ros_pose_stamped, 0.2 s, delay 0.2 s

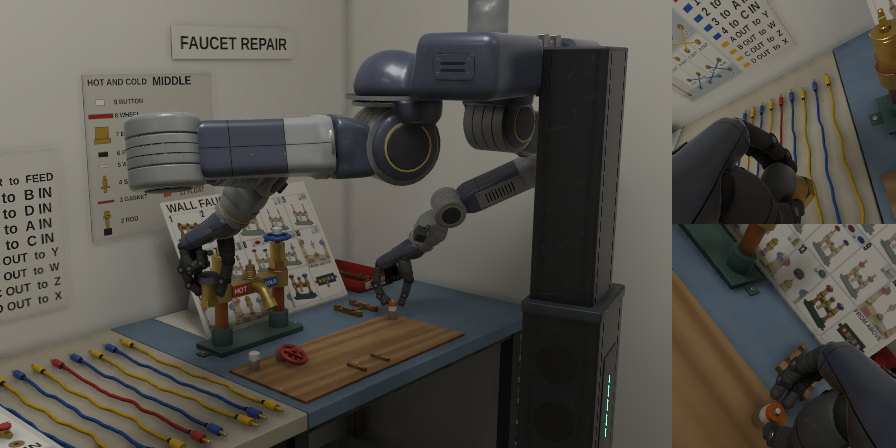R 346 -328 871, 0 0 -100, 99 13 0, 21, tips 16 28 125, 24 64 125, 7 63 126, -10 43 58, -22 42 52. L 443 161 1006, 0 0 -100, -99 -13 0, 22, tips 15 -28 125, 24 -65 126, 6 -65 125, -10 -43 56, -22 -42 51. Base. Camera -394 1158 1380, 50 -84 -20, -86 -51 0
right_pose: {position: {x: 0.3457, y: -0.3279, z: 0.8714}, orientation: {x: 0.661, y: 0.750, z: -0.001, w: 0.001}}
right_gripper: {position: 0.0206}
right_thumb: {thumb_x: 0.0155, thumb_y: 0.0278, thumb_z: 0.1247}
right_index: {index_x: 0.0242, index_y: 0.0640, index_z: 0.1251}
right_middle: {middle_x: 0.0066, middle_y: 0.0627, middle_z: 0.1258}
right_ring: {ring_x: -0.0098, ring_y: 0.0426, ring_z: 0.0577}
right_little: {little_x: -0.0217, little_y: 0.0415, little_z: 0.0523}
left_pose: {position: {x: 0.4435, y: 0.1609, z: 1.0061}, orientation: {x: 0.752, y: -0.659, z: 0.001, w: 0.001}}
left_gripper: {position: 0.0222}
left_thumb: {thumb_x: 0.0149, thumb_y: -0.0279, thumb_z: 0.1246}
left_index: {index_x: 0.0238, index_y: -0.0651, index_z: 0.1256}
left_middle: {middle_x: 0.0059, middle_y: -0.0651, middle_z: 0.1255}
left_ring: {ring_x: -0.0099, ring_y: -0.0430, ring_z: 0.0559}
left_little: {little_x: -0.0218, little_y: -0.0416, little_z: 0.0507}
base: {forward: 0.0000, left: 0.0000, turn_left: 0.000}

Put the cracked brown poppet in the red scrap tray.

right_pose: {position: {x: 0.3541, y: -0.3005, z: 0.9217}, orientation: {x: 0.640, y: 0.768, z: -0.001, w: 0.000}}
right_gripper: {position: 0.0307}
right_thumb: {thumb_x: 0.0156, thumb_y: 0.0233, thumb_z: 0.1247}
right_index: {index_x: 0.0242, index_y: 0.0692, index_z: 0.1251}
right_middle: {middle_x: 0.0066, middle_y: 0.0696, middle_z: 0.1257}
right_ring: {ring_x: -0.0097, ring_y: 0.0411, ring_z: 0.0632}
right_little: {little_x: -0.0209, little_y: 0.0390, little_z: 0.0575}
left_pose: {position: {x: 0.4434, y: 0.1608, z: 1.0065}, orientation: {x: 0.752, y: -0.659, z: 0.001, w: 0.001}}
left_gripper: {position: 0.0072}
left_thumb: {thumb_x: 0.0163, thumb_y: -0.0414, thumb_z: 0.1214}
left_index: {index_x: 0.0223, index_y: -0.0573, index_z: 0.1235}
left_middle: {middle_x: 0.0067, middle_y: -0.0587, middle_z: 0.1230}
left_ring: {ring_x: -0.0100, ring_y: -0.0433, ring_z: 0.0559}
left_little: {little_x: -0.0211, little_y: -0.0408, little_z: 0.0514}
base: {forward: 0.0001, left: 0.0000, turn_left: 0.000}
